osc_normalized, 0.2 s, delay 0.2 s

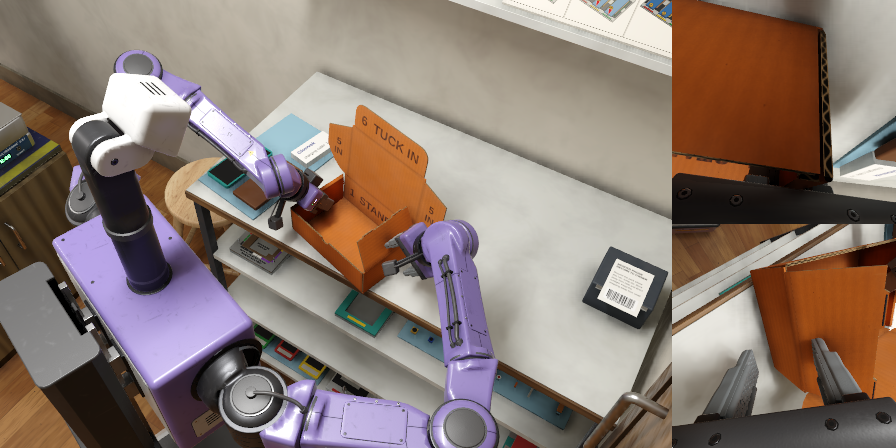R 503 -104 92, 8 56 -82, -5 83 56, 56. L 508 153 29, 60 1 -80, -3 100 -1, 13. Base. Camera -91 -623 1131, 40 49 -77, 77 -63 0

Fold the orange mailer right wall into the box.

[0.011, 0.021, -0.044, -0.120, -0.115, -0.046, -0.19, -0.004, 0.001, -0.002, 0.000, 0.000, 0.000, 0.92, 0.000, 0.000, 0.000]
